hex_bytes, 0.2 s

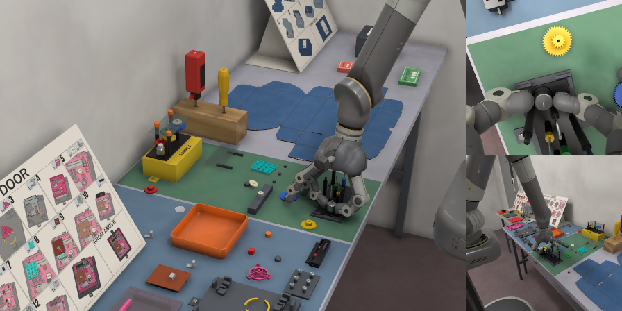R 233 981 1448, -15 98 -13, -76 -3 65, 21, tips 0 -24 157, 30 94 176, 0 20 160, -30 95 176. Base. Camera 1002, 1 50 86, 100 -1 0

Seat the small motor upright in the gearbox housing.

8018007F7800800800D9F8008107FE800800800800800800800800800800800800
